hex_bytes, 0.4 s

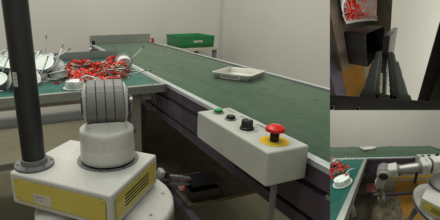R 89 681 1270, 89 26 36, 26 -96 4, 12. Camera 769, 0 29 96, 100 0 0

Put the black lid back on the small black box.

7F87CB823952826869E2F
